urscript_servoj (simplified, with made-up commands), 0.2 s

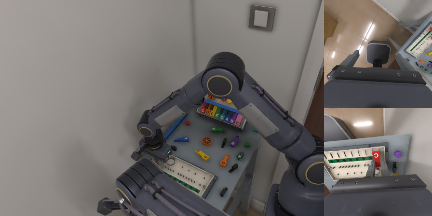R joints -3 44 -23 87 -5 47 -72, 520 -310 46, 0 0 -100, 89 -46 0, 15. L joints -30 29 3 86 -19 77 38, 444 38 264, 0 0 -100, 0 -100 0, 110. Torso joints 501. Base. Camera 324 285 901, 18 -71 -68, -98 -13 -12
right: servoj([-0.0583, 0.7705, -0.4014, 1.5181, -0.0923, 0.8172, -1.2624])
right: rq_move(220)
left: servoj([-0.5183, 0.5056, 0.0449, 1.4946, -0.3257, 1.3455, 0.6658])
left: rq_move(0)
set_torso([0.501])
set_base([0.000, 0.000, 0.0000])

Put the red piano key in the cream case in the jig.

right: servoj([-0.0571, 0.7769, -0.4001, 1.5226, -0.0920, 0.8065, -1.2606])
right: rq_move(234)
set_base([0.000, 0.000, 0.0003])
